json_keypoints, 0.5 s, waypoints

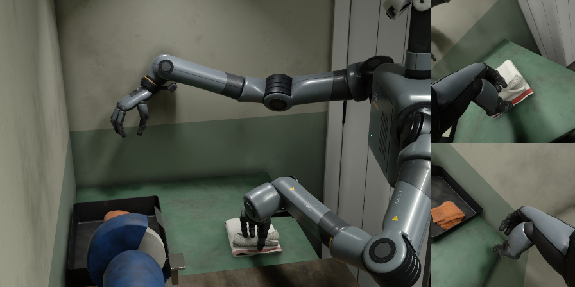R 806 -276 1075, 9 5 -100, 90 43 10, 35, tips 17 21 124, 26 73 125, 6 73 125, -15 73 121. L 430 40 891, 2 -14 -99, -14 98 -14, 34, tips 17 -21 124, 26 -72 125, 6 -73 125, -15 -72 121. Base. Camera 480 1431 1732, 4 -92 -38, -100 -3 -2
{"right": {"points": [795.4, -281.2, 1194.0, 781.0, -287.5, 1071.9, 830.7, -263.9, 1077.3], "thumb": [17.2, 20.9, 123.7], "index": [25.9, 72.6, 124.6], "middle": [5.6, 72.9, 124.8], "ring": [-14.9, 72.7, 120.7]}, "left": {"points": [428.1, 57.4, 1009.4, 426.6, 67.1, 886.7, 434.3, 13.8, 894.5], "thumb": [17.1, -21.3, 123.6], "index": [25.8, -71.9, 124.5], "middle": [5.6, -72.6, 124.7], "ring": [-14.8, -72.0, 121.0]}, "base": [0.0, 0.0, 0.000]}

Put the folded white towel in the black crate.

{"right": {"points": [795.6, -281.3, 1193.8, 780.9, -287.8, 1071.7, 831.1, -263.9, 1077.1], "thumb": [17.1, 21.0, 123.6], "index": [26.1, 73.4, 124.6], "ring": [-15.3, 72.7, 120.7]}, "left": {"points": [432.5, 31.3, 1046.6, 428.1, 60.6, 927.2, 435.5, 6.4, 926.1], "thumb": [17.0, -21.3, 123.5], "index": [26.0, -71.7, 124.3], "middle": [5.6, -72.5, 124.7], "ring": [-14.4, -71.9, 121.6]}, "base": [0.1, 0.0, 0.000]}
